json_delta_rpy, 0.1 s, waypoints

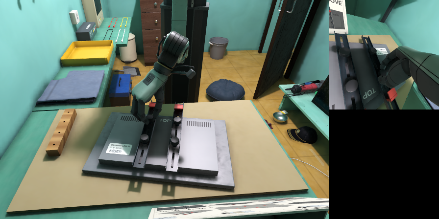R 576 -28 106, -1 0 -100, 71 -70 -1, 23, tips 19 35 148, 31 77 149, 7 77 149, -14 52 67. Base. Camera 1128 142 595, -76 -16 -62, -20 98 -1

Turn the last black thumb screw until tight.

{"arm": {"position": {"x": -0.4, "y": 0.1, "z": -0.5}, "rotation": {"roll": 0.3, "pitch": -0.5, "yaw": 25.9}, "grip": 0.24, "thumb": {"thumb_x": -0.2, "thumb_y": -2.6, "thumb_z": -0.1}, "index": {"index_x": 0.0, "index_y": 2.4, "index_z": 0.0}, "middle": {"middle_x": 0.0, "middle_y": 2.6, "middle_z": -0.1}, "ring": {"ring_x": 0.0, "ring_y": -1.0, "ring_z": 2.0}}, "base": {"forward": -0.3, "left": 0.0, "turn_left": -0.1}}
